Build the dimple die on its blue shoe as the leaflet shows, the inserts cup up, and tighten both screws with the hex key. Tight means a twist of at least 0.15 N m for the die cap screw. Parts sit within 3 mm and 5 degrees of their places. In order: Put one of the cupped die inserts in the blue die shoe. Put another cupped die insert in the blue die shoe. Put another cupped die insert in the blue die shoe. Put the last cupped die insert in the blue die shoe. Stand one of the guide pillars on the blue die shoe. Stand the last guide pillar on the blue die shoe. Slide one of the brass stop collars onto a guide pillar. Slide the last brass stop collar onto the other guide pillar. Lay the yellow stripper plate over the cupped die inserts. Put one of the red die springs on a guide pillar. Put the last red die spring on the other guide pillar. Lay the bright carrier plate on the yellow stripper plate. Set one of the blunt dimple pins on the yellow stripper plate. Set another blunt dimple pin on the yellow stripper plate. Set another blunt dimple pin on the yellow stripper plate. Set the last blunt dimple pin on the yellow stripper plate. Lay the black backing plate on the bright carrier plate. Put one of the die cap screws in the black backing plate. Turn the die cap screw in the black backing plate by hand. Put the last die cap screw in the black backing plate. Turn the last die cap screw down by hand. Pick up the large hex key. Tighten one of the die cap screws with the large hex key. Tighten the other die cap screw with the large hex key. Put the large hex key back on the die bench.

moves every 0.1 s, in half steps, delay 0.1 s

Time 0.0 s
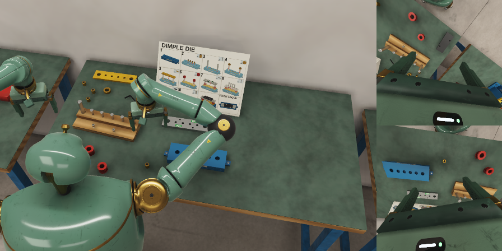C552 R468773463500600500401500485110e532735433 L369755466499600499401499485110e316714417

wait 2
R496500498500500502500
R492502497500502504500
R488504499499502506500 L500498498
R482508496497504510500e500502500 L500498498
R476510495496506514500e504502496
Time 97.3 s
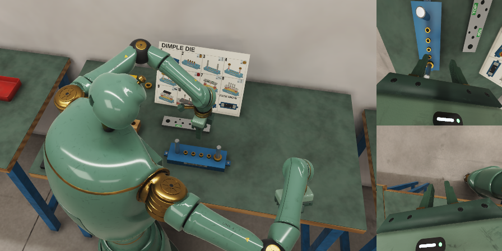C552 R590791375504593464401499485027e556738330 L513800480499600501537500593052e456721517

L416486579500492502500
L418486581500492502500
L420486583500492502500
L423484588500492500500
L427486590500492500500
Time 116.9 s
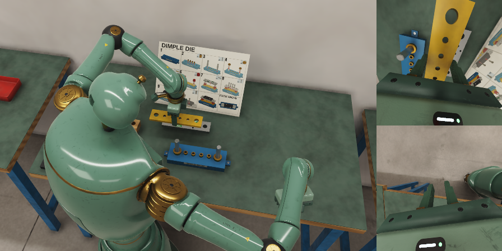C552 R591791375504593464401499485027e556738330 L496803493498600500519500598056e439719527

L591492440
L585492447
L567492459
L548492471
L524492485
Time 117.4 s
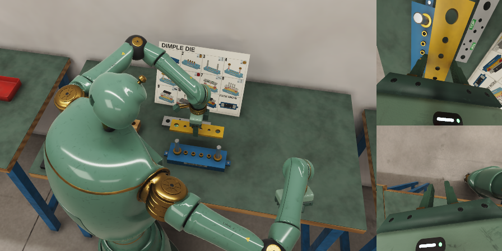C552 R591791375504593464401499485027e556738330 L516803480499600500519500598056e458721515

hold
L500492500
hold
hold
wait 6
L495496477
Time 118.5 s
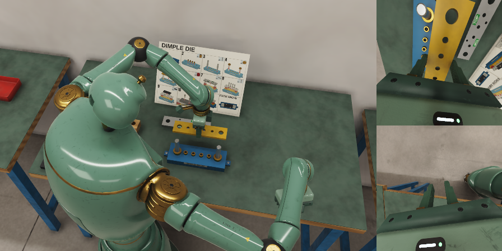C552 R591791375504593464401499485027e556738330 L517803480499600500519500598056e458721515

L491496453
L489496438
L489498440
L491506459
L494514479
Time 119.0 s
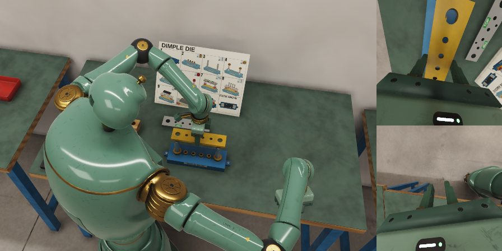C552 R591791375504593464401499485027e556738330 L515804468499600500519500598056e463720510

L497514494
L498510498
L498506500
L498506500
hold
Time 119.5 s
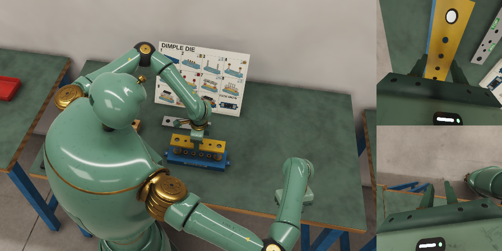C552 R591791375504593464401499485027e556738330 L514808466499600500519500598056e464723510

L500496500
hold
hold
L498512498
L498532500
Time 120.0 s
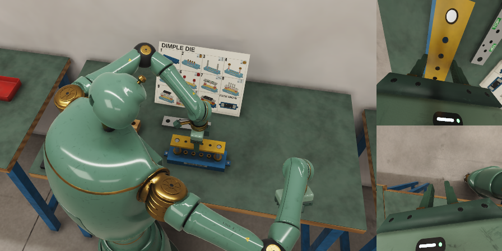C552 R590791375504593464401499485027e556738330 L514812466499600500519500598056e464724509

L498542500
L500540500
L498540498
L498536498
L498524500
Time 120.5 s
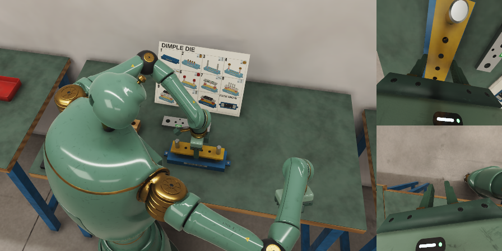C552 R591791375504593464401499485027e556738330 L514824466499600500519500598056e465733508

L498514500
hold
hold
hold
L500500500500500500510
L500500500500500500509
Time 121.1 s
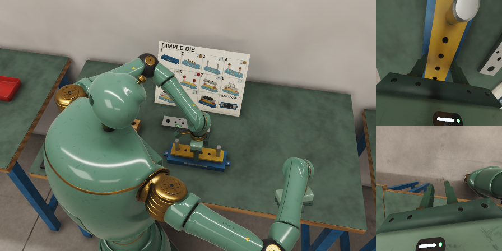C552 R591791375504593464401499485027e556738330 L514825466499600500519500598058e466735508

hold
L498498500
hold
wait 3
R476504517502494500531 L498472500
R449512536506486501500 L497444506
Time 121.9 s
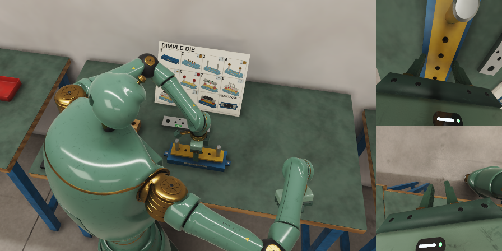C552 R589791377505593464401499484028e557738330 L514823466499600500519500598065e465734508

R428518552508480501500 L494436536
R416520561508478503500 L490448567
R414522567507478505500 L488460589
R414522567507476505500 L489468597
R412522566510476503500 L489474593e451484537
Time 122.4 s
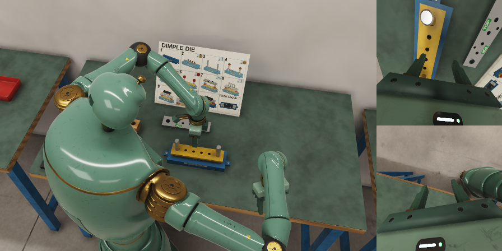C552 R571796391509595472406499467058e559742335 L512811481500600500519500598065e455726518

R412520564509476505500 L488478585e458488529
R412522564507476505500 L490482567e465490522
R412522566507476505500 L494488548
R412522564507478507500 L497494524
R412520564509478507500
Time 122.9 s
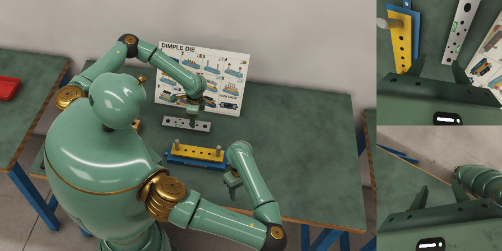C552 R546803410511598482416499445058e563750351 L511807499499600500519500598065e448724523

R412520564509476507500
R412522564507476507500e494544588
R412520564507476505500e485546591
R410520566507476507500
R412520564507476507500
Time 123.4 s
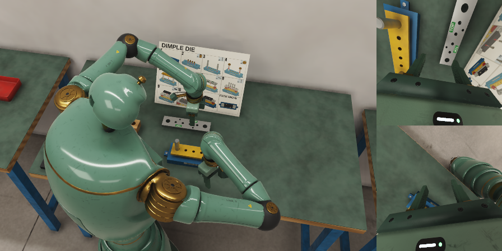C552 R525808426509599490429500430058e561760375 L511807499499600500519500598065e448724523

R412522564507476507500
R412522564507476507500e456546582
R410522564505478509500e449548577
R414520561505478509500e446544570
R423518554505480507500e447538558
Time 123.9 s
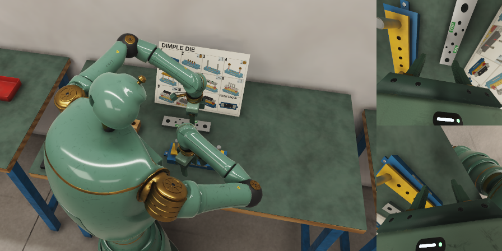C552 R502814443504600496445499416058e549771397 L511807499499600500519500598065e448724523

R441514543506484505500
R458508531504488504500
R478504516504494502500
hold
hold
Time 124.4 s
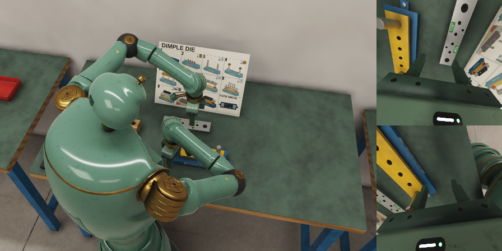C552 R490816451501600499455500411058e542775404 L511807499499600500519500598065e448724523

hold
B500500501
B498500507
B494501518
B490501532
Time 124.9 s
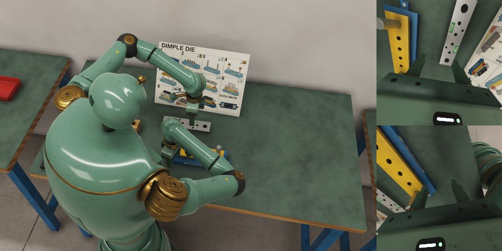C552 R489817452501600500456500410058e541775406 L509807500499600500518500598065e444724523

B486501545
B483501555
B480501564
B478501572
B476502576
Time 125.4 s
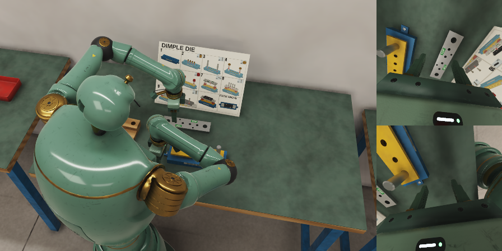C552 R470817455501600500477500403058e532775421 L479807506499600500496500600065e412724515

B475502578
B476501577
L500498498 B477501575
B479501568
B481501560
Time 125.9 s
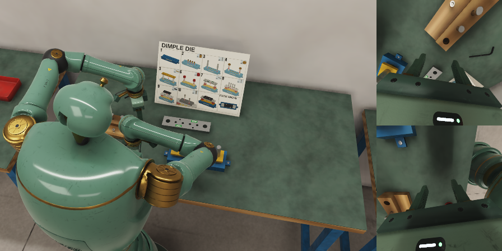C552 R448816454501600500502500400058e515775437 L444806506499600500471500596065e374724495

B484502550
B488502538
B493501525
L502500502500500500500 B497500512
hold
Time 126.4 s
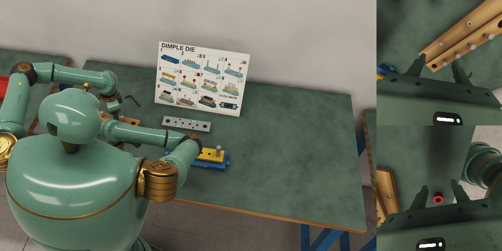C552 R435816450501600500516500401058e506775443 L424806501500600500457500590065e359724483

hold
hold
hold
hold
hold
